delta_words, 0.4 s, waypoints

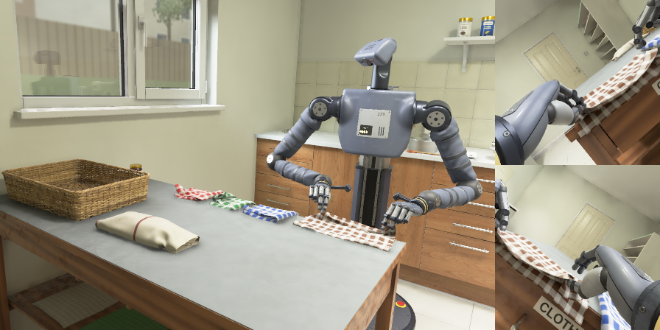R 287 423 1286, -19 64 -74, -17 -77 -62, 20, tips 16 30 124, 23 66 125, 6 65 125, -10 41 64, -21 40 58. L 479 438 1156, -55 72 -42, 58 69 44, 0, tips 20 -51 120, 28 -55 126, 5 -39 118, -11 -43 56, -22 -42 51. Base. Camera 463, 1 21 98, 100 -4 0

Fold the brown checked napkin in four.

R right 0 tipaway 0 open 8t498495500i500502501m501504501r500500501l500499502 L right 0t501476484i491520491m500503498r501501500l501501500 B500500500
